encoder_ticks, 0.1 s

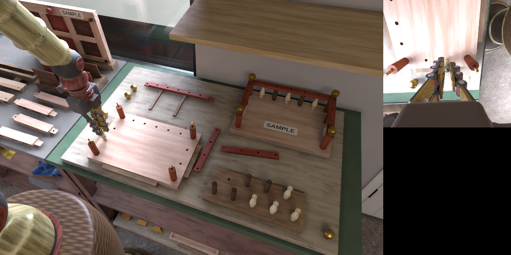R joints 3 5 36 113 -1 27 103, 450 -23 914, -1 -1 -100, -97 26 0, 11. Torso joints 248. Camera -93 -439 1623, 62 11 -77, 11 -99 -5
2081,2104,2453,3333,2037,2351,3219,11,248

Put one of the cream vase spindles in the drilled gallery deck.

2083,2120,2466,3327,2037,2330,3217,0,248
